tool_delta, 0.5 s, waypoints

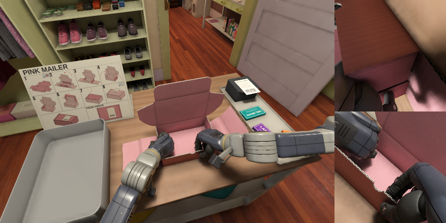R 97 525 278, -19 98 0, -49 -9 87, 3, tips 17 37 124, 19 57 127, 5 53 124, -12 48 121, -27 52 109. L -61 552 351, -32 51 80, -94 -8 -33, 0, tips 14 -36 106, 19 -50 107, 6 -46 63, -10 -43 56, -22 -42 51. Base. Camera 584, -4 73 68, 100 5 0

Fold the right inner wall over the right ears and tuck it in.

R500501500500500500537t498482500i501519499m500521501r500526500l500525500 L507501505499499500500t506479486i505519484m500500500r500500500l501501500 B500500500
